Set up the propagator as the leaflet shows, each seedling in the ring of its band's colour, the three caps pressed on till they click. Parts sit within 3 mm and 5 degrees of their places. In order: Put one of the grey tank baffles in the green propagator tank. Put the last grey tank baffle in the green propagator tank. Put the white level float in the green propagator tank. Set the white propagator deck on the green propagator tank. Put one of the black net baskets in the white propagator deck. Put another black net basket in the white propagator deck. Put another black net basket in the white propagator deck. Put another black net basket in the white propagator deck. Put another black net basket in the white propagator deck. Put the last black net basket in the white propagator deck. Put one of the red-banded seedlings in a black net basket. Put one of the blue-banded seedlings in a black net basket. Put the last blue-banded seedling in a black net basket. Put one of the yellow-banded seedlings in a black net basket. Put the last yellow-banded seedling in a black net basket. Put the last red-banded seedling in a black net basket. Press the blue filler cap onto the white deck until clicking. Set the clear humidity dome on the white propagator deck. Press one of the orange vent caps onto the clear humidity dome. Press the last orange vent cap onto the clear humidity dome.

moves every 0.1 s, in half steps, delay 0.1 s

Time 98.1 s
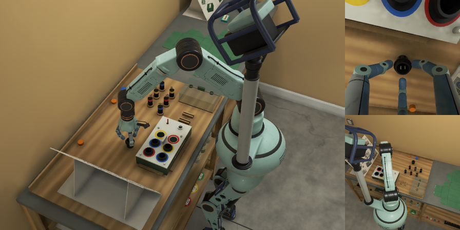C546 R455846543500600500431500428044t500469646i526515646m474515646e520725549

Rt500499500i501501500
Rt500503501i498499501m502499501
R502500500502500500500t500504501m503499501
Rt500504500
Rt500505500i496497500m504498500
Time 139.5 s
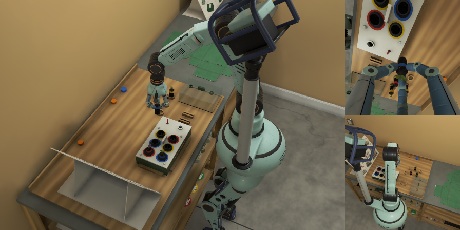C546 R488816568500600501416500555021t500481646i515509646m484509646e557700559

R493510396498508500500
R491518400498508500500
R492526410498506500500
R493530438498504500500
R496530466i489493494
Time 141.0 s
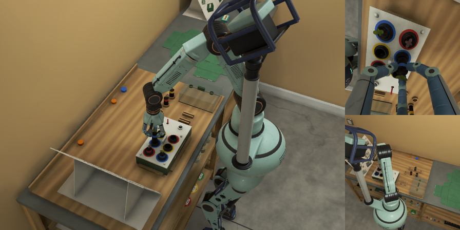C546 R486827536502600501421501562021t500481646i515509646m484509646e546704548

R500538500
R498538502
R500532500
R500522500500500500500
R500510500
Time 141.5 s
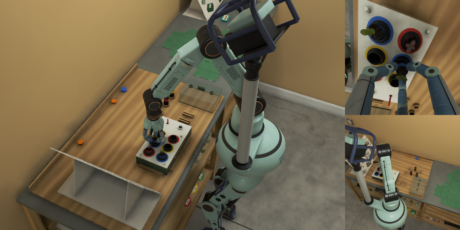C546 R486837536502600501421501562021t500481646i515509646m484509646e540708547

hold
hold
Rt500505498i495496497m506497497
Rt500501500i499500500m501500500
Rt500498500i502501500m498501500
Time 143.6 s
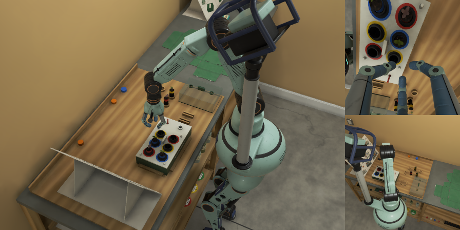C546 R486825556502600500421501562034t500475646i522513646m478512646e548703557

R498506611t500499500
R500506611t500499500i501501500m499501500
R500506613500500500500i501500500
R499506615t500499500i501500500m499501500
R499508615502500502500i501500500m499500500
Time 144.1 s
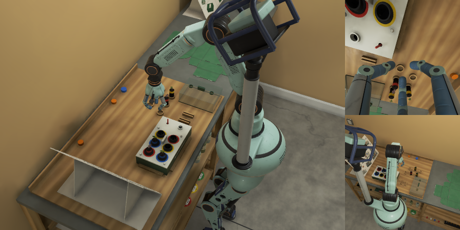C546 R486826584501600500421501562037t500473646i523514646m477514646e547705566

R500510613t500499500i501501500m499500500
R500512613t500499500m499500500
R498512611t500498500i501501500m499501500
R498514607t500499500
R500518591i501500500
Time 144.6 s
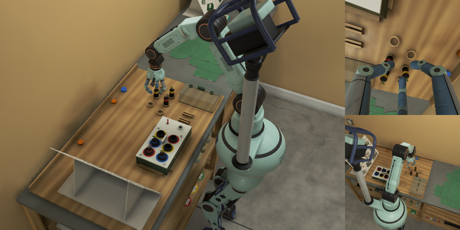C546 R486829617500600500421500562040t500472646i524514647m476514646e542713582

R501520564500500502500m499500500
R500516536
hold
hold
R500500498502500500500
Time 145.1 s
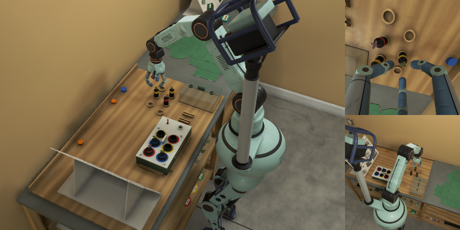C546 R486833630500600499421500562041t500471646i525514647m475514646e540716588

hold
hold
R500514500
R498528500
R498542500
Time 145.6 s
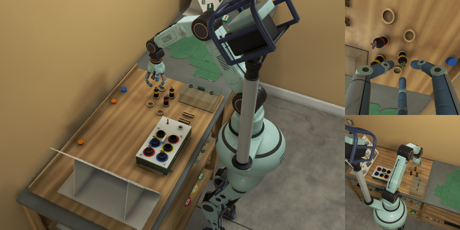C546 R486835629500600500421500562041t500471646i525514647m475514646e539718588

R500550502
R500542500t500503499i495497498m505498498
R500528500t500503500i498499500m503499500
Rt500503499i496498499m504498499
R502504500t500501501i500500501m500500501
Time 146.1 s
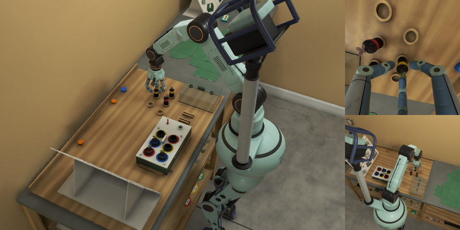C546 R486844630500600500421500562036t500473646i522513646m478513646e535722591

Rt500502499i496498499m503498499
R500500500t500503501i498499501m502498501
Rt500504501i497498501m503498501
Rt500503501i497498501m502498501
Rt500505500i496497500m504498500
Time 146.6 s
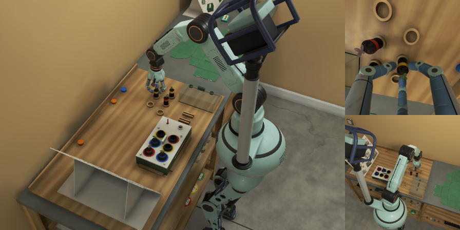C546 R486845629500600500421500562030t500477647i520511647m480511646e535722591

Rt500506500i495497500m505497500
Rt500506500i495497500
Rt500503498i496498498m503498498
Rt500506496i491495494m508495495
Rt500509495i487492492m513492493
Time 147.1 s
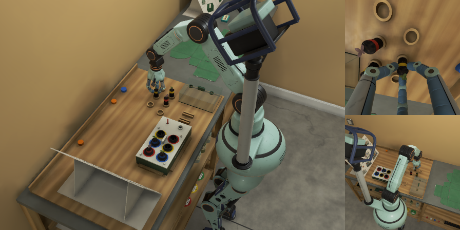C546 R486845629500600500421500562023t500481648i517510648m483510648e535722591

Rm513493493
hold
Rt500509496
Rm512494494
hold
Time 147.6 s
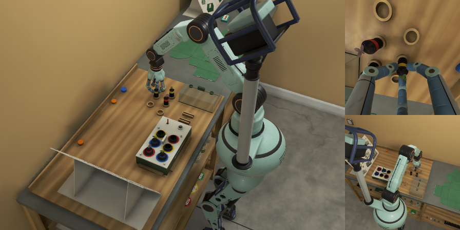C546 R486845629500600500421500562021t500482646i516509646m484509646e535722591

hold
R500484500
R500468500
R501454494
R502444486
R506438459
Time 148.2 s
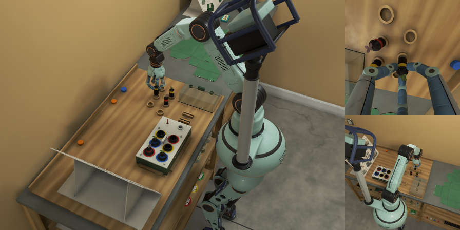C546 R486837629500600500421500562021t500482646i516509646m484509646e538719589

R511438432
R515450414
R516462404
R515472400
R515478398
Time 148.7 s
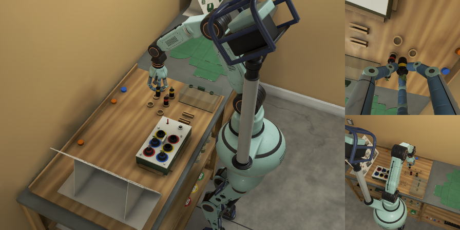C546 R489824608500600501421499562021t500482646i516509646m484509646e547707576

R515484398
R517488398
R517490398
R515490398
R515490396
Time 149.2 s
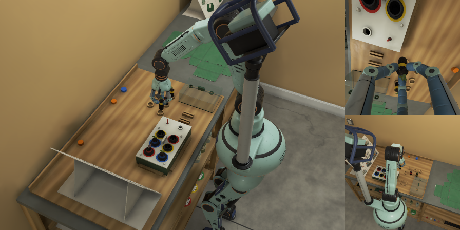C546 R494819577500600501421499562021t500482646i516509646m484509646e558699561

R515492396
R517494396
R517494396
R515498396
R515502398i487494494
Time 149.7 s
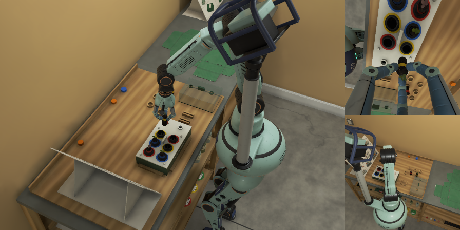C546 R498818552500600502421499562021t500482646i516509646m484509646e563697555

R515510402
R512518408
R509526437
R504528465
R500518486496500500500
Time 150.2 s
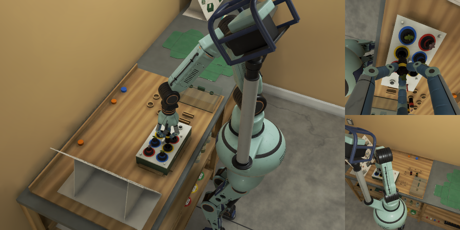C546 R501822530500600502421499562021t500482646i516509646m484509646e561698549

hold
hold
hold
R500508498502500498500
R500514498504500496500
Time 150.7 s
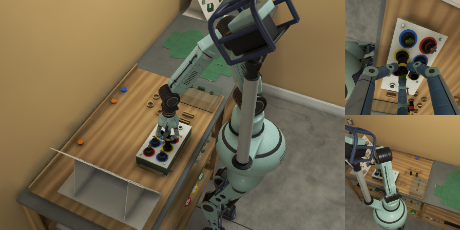C546 R501824528500600501421500562021t500482646i516509646m484509646e559699547

R498518498
R498522500
R500526500
R502530500
R502538500
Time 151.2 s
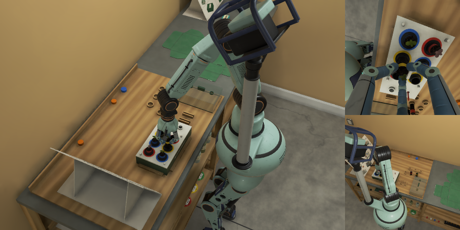C546 R501830528502600502421500562021t500482646i516509646m484509646e554701546

R500538500
R500530500
R500520500
R500512500
hold
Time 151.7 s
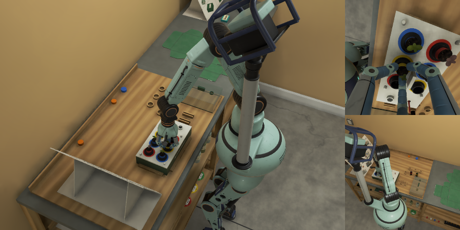C546 R501838528502600502421500562021t500482646i516509646m484509646e548704544

R500500500
hold
Rt500507497i491495496m509496496
Rt500502499i497498499m503499499
Rt500499500i501501500m499500500
Rt500497500i503502500m497501500
Rt500496500i503502500m497502500
Rt500497500
Ri502501500m499501500
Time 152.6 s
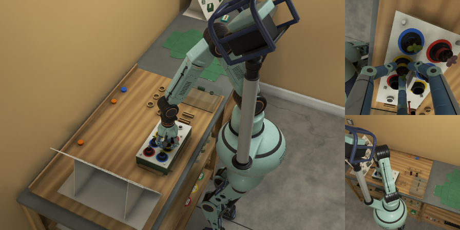C546 R501838528502600502421500562028t500478646i519511646m480511646e548704544

hold
R500498500
R500484500t500499500
R500468500
R500456500
R500454502
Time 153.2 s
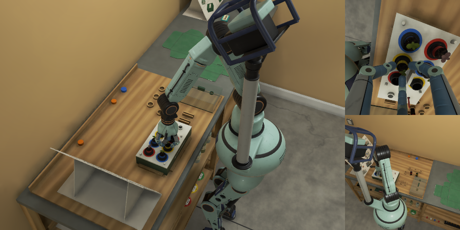C546 R501833528501600502421500562031t500476647i520512646m480511646e550702545

R502462514502502500500
R502474534502504500500i501501500m499501500
R503486564500508500500
R506494588500510500500t500499500i502501500
R505498604500512500500m499501500
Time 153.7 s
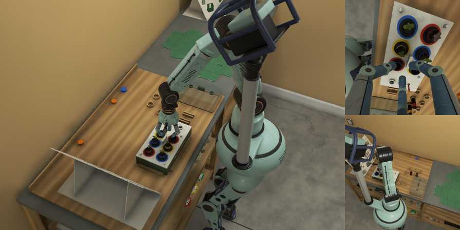C546 R502825538501600502424500565032t500476647i521512646m479512646e558699549

R506500610500512500500t500498500m499501500
R504502610500514500500t500499500
R506504610502514500500t500499500i501501500m499501500
R506506610502512500500t500499500
R504506610502512502500m499501500
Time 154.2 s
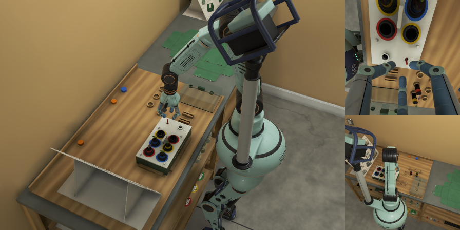C546 R504826568501600500433501574036t500474647i522513647m478513646e561698558

R504508610502514502500t500499500m499500500
R506508610502514500500t500499500i501500500m499500500
R506508610502512500500m499500500
R506508612502512500500t500499500i501501500m499501500
R506510612502512500500t500499500
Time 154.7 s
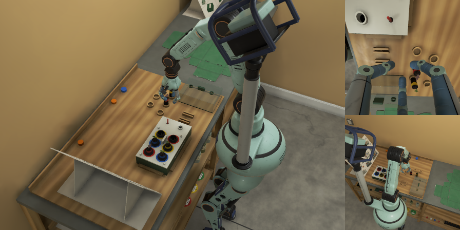C546 R505828598501600499442501581038t500473647i523513647m477513647e557701568

R506512610502514500500t500499500i501501500m499501500
R506514606502514500500t500499500
R505516598502512500500i501500500m499500500
R502518576502508500500
R501520548502504500500
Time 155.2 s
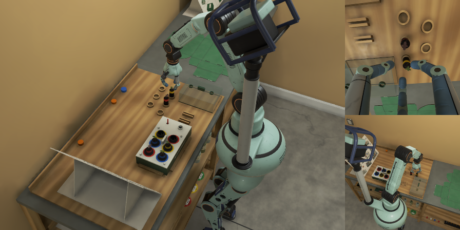C546 R507831626500600499452501588041t500472647i525514647m475514647e553707582

R501512524
hold
R500500500
hold
R500504500
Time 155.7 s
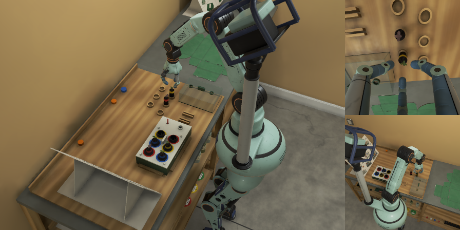C546 R507833630500600500453501588041t500471647i525514647m475514647e551709586

R500514500
R500528498
R498542498502502502500
R498548498i499500500m501500500
R500540498t500504499i495497498m505497498
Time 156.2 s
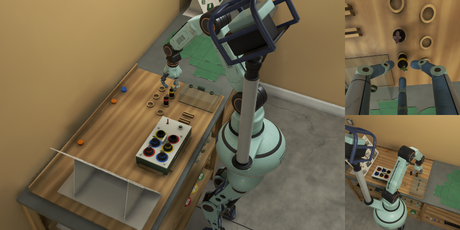C546 R507842630500600500454500589041t500471647i525514647m475514647e547713589

R500526500t500503500i498499500m502499500
R500514500t500503499i496498499m504498499
Rt500499501i501501501m499501501
Rt500500501i501500501m499500501
Rt500504501i497498501m503498501
Rt500505500
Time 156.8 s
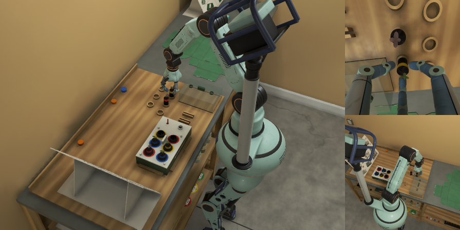C546 R507845630500600501454499589036t500474647i522513646m478513646e545715591

Rt500506500i495497500m505497500
Rt500506500i495497500m505497500
Rt500506500i495497500m505497500
Rt500501499i498499499m501499499
Rt500504498i494496497m506497497
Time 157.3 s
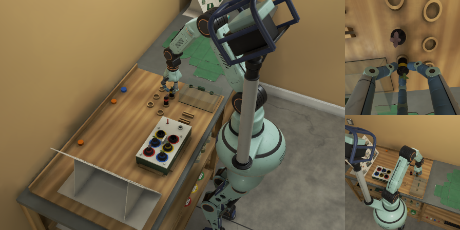C546 R507845630500600501454499589023t500481648i517510648m483510648e545714591

Rt500508496i489494494m511494494
Rt500511495i487492493m514493493
Ri487493493
hold
Rm512493494
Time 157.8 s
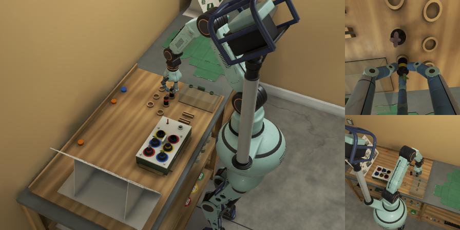C546 R507845630500600501454499589021t500482646i516509647m484509646e545715591

hold
R500496500
R500482500
R500466500
R500448496
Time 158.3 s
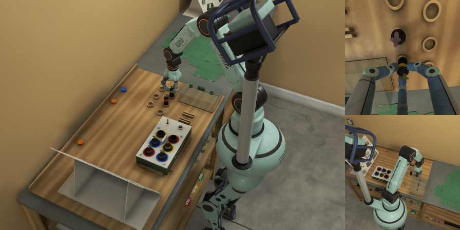C546 R507844630500600501454499589021t500482646i516509646m484509646e546714590

R499434488
R494424466500504500500
R490422443498506500500
R485434421498508500500
R484450405498510498500
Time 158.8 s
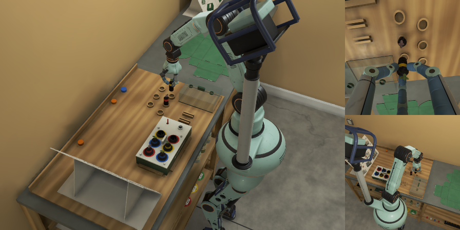C546 R506825623499600501456499590021t500482646i516509646m484509646e555705579

R482466395500512498500
R480478392500512500500
R480486392498512500500
R480492392496512500500
R480498392498512500500
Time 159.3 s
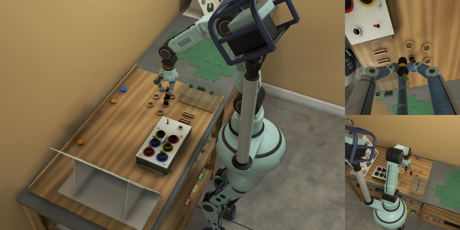C546 R500816592500600501467499594021t500482646i516509646m484509646e562698563

R480500390498512500500
R480504388498514500500
R480510392498512500500
R481518396496512500500
R481526403496512500500
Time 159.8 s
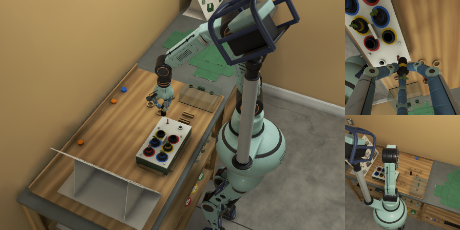C546 R495817565500600502477498597021t500482646i516509646m484509646e562698558

R486530431
R492532461498504502500
R496522484
R500508496498500500500
Rt500509496m513494493
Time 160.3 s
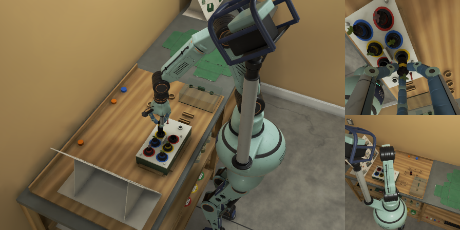C546 R492824549500600501483499599021t500482646i516509646m484509646e555700553

hold
R500502500
R500508498502500498500
R500518498504500496500
R500524498
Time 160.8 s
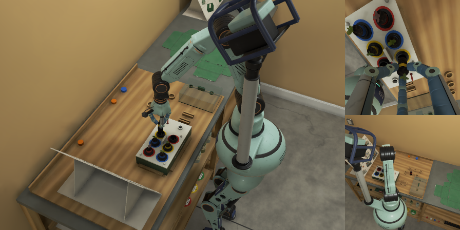C546 R493825549501600501483499599021t500482646i516509646m484509646e554701553

R500528500
R500536500
R500546500
R498542500
R500530500
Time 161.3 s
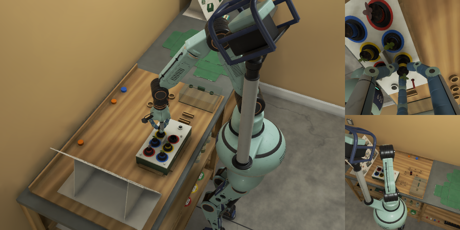C546 R493834549502600502483499598021t500482646i516509646m484509646e547704553

R502516500
hold
hold
hold
Rt500505498i494496497m507497497
Rt500499500i499500500m501500500
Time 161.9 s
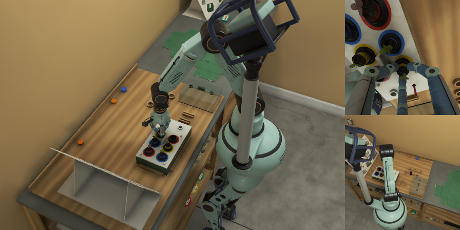C546 R493838549502600502483499599021t500482646i516509646m484509646e544706553

Rt500498500i502501500m498501500
Rt500496500i503502500m497502500
hold
hold
Rt500499500m499500500
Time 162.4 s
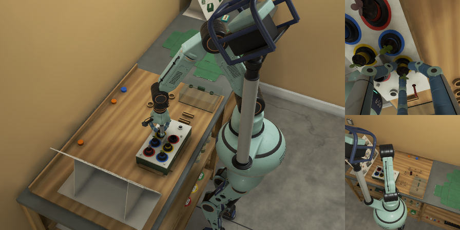C546 R493838549502600502483499598029t500478647i520511647m481512646e544706553

Rt500499500
R500492500
R500476500
R500462500
R500454500
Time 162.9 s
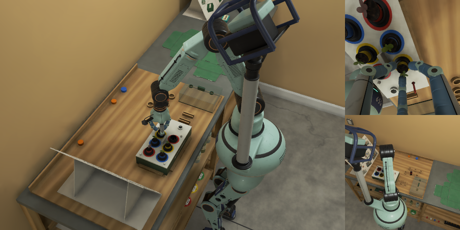C546 R493833549502600502483498598030t500477647i520512647m480511646e547704553

R501456508
R502466522
R505480546t500498500i501501500m498501500
R506490576
R509498598500500500500t500498500i502501500
